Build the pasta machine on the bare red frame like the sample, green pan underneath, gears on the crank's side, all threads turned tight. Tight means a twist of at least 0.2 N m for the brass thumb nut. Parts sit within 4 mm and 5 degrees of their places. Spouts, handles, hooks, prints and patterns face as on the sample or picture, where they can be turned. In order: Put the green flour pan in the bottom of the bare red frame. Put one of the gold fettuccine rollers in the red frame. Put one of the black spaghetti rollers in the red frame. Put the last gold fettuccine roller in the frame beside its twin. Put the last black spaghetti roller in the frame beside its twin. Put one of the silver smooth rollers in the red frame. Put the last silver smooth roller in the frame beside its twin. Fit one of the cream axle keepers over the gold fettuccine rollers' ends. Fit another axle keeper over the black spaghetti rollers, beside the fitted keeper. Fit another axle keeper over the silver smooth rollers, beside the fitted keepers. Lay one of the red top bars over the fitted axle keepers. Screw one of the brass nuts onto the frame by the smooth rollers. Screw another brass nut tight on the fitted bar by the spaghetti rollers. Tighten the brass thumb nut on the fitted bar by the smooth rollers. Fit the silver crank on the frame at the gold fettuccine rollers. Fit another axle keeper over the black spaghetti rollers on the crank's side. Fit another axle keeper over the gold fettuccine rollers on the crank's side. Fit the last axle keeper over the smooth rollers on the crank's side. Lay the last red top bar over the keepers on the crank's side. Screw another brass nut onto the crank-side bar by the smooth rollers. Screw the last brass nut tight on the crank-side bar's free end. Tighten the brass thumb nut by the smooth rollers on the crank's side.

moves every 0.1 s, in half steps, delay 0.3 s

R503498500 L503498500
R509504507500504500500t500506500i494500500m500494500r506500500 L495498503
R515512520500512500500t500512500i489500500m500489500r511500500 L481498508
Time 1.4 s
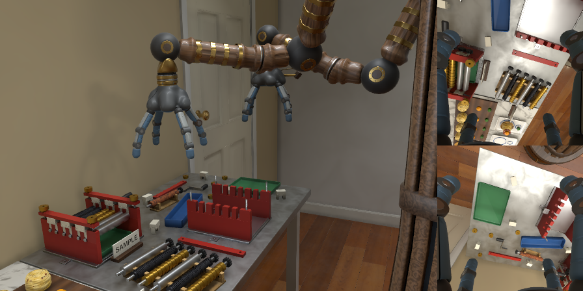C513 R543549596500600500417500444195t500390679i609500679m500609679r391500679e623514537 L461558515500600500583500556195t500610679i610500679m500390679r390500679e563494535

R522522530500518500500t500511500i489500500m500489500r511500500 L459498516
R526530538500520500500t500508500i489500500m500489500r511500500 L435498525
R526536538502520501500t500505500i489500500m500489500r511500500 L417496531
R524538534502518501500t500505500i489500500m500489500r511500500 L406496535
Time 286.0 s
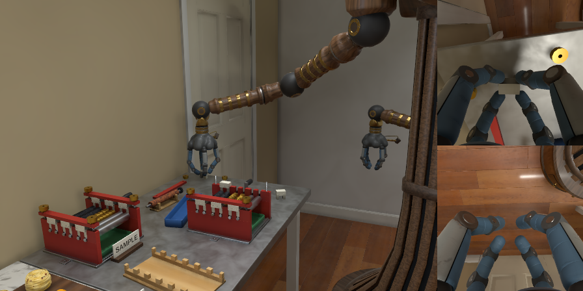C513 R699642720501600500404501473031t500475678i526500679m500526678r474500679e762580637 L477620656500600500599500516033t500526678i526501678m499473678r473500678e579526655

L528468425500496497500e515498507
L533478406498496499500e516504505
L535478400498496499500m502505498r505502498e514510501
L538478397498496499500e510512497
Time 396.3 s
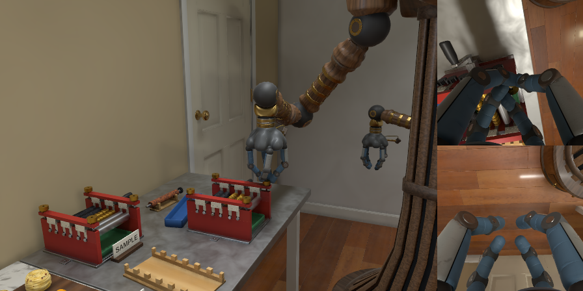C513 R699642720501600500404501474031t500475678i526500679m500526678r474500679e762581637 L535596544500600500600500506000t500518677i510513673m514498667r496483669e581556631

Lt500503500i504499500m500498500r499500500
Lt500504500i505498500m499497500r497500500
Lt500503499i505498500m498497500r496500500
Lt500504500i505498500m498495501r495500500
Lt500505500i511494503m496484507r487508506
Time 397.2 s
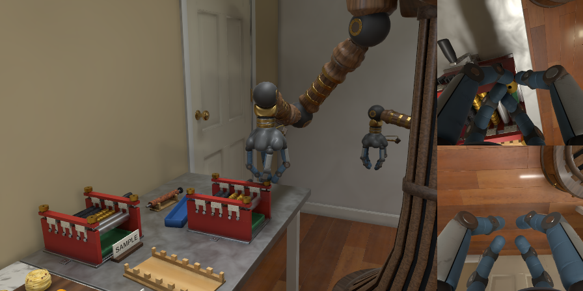C513 R699642720501600501404501473031t500475678i526500679m500526678r474500679e762581637 L535596543501600500600499506016t500526678i522509674m513491667r487487671e581557631

Lm488468514r496505502
Lm487467514
Lm486466514r500501500
Li499500500m492481507
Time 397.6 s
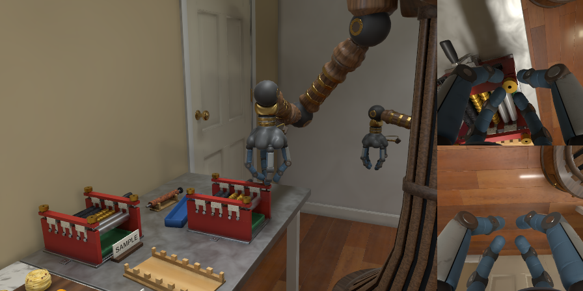C513 R699642720500600500404501474031t500475678i526500679m500526678r474500679e762581637 L536595544500600500600500506027t500529679i529500678m505482672r472498679e581556631

Lm504511497
Lm508519494
Lm506516495
Lm503508497
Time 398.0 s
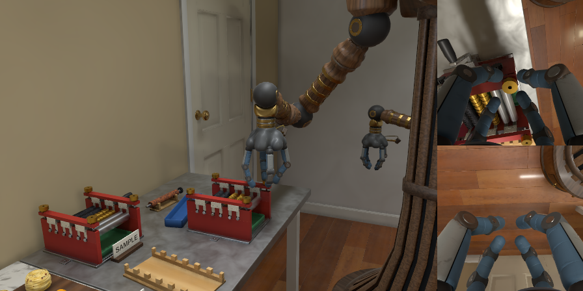C513 R698642720501600501404501473031t500475678i526500679m500526678r474500679e761581637 L535596543501600499600499506056t500529679i529500679m492453685r472500679e581557631

L503498500502502501500
hold
hold
Lt500501500i501500500m500499500r498500500
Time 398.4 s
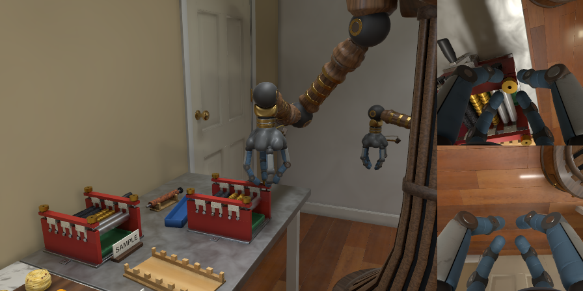C513 R699642720501600501404501473031t500475678i526500679m500526678r474500679e762581637 L535596543501600500600500506038t500529679i529500679m500471679r472500679e581557631

Lt500507500i507500500m500493500r492500500
Lt500511500i511500500m500489500r489500500
hold
hold
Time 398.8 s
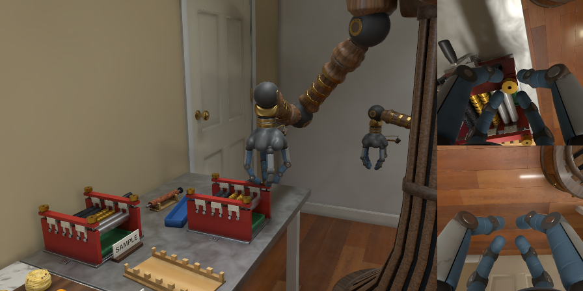C513 R699642720501600501404501473031t500475678i526500679m500526678r474500679e762581637 L535596543500600500600500506041t500531679i530500679m500470679r470500679e581557631

hold
hold
hold
hold
L500488500e489486511
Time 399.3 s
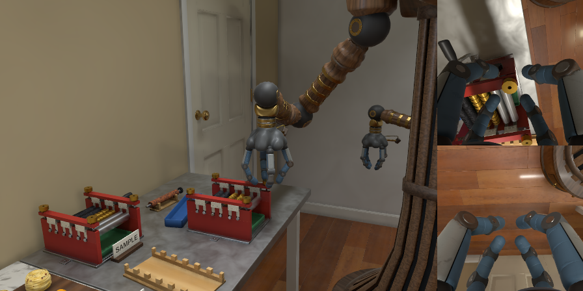C513 R699642720501600501404501473031t500475678i526500679m500526678r474500679e762581637 L535596543500600500600500506060t500540679i540500679m500460679r461500679e581557631

L502472501e470466522
L498454499e451444527
L493438492e429428526
L482432478e405410517
L467436461e389392505
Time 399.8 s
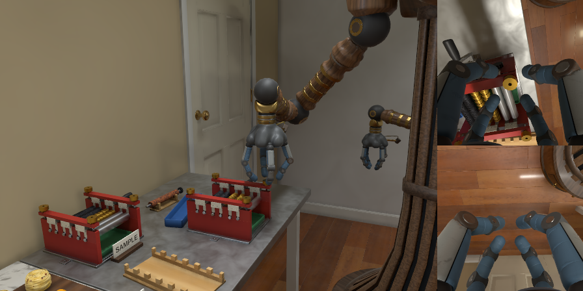C513 R699642720501600501404501473031t500475678i526500679m500526678r474500679e762581637 L535590543500600500600500506060t500540679i540500679m500460679r461500679e574550634

L455444447e385378488
L448454436e389374473
L448462436498500499500e406388467
L453466443e434428461
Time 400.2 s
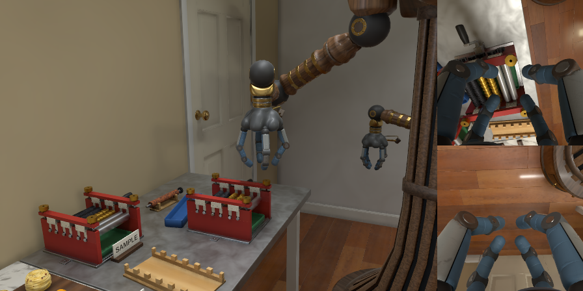C513 R699642720501600501404501473031t500475678i526500679m500526678r474500679e762580637 L528576536500600501600500506060t500540679i540500679m500460679r461500679e550527634

L465474457e462470467
L477484471
L488490486
hold
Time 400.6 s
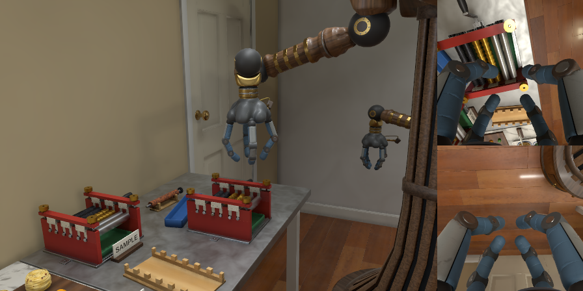C513 R698642719501600501404501473031t500475678i526500679m500526678r474500679e762581637 L518569524501600501600499506060t500540679i540500679m500460679r461500679e534510625

hold
hold
hold
hold
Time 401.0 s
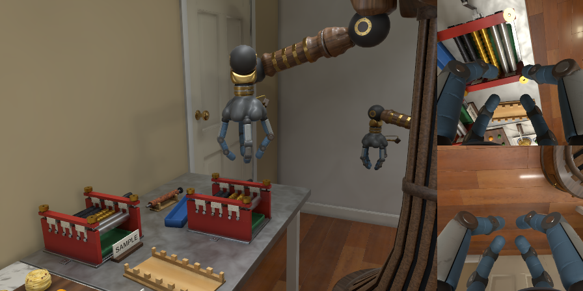C513 R698642720501600501404501473031t500475678i526500679m500526678r474500679e762581637 L516568522501600500600499506060t500540679i540500679m500460679r461500679e533509623

hold
hold
hold
hold
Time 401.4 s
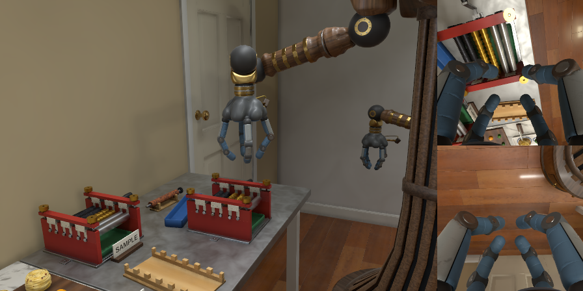C513 R698642720501600501404501473031t500475678i526500679m500526678r474500679e762581637 L516568522501600500600499506060t500540679i540500679m500460679r461500679e533509623

hold
hold
hold
hold
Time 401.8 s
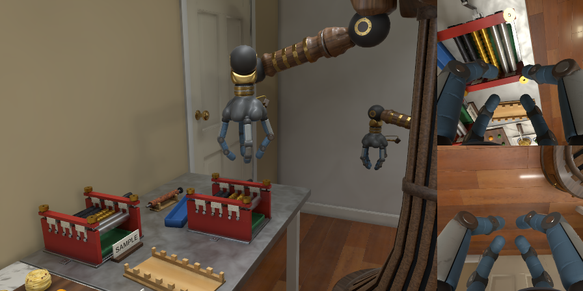C513 R698642720501600501404501473031t500475678i526500679m500526678r474500679e762581637 L516568522501600500600499506060t500540679i540500679m500460679r461500679e533509623

done
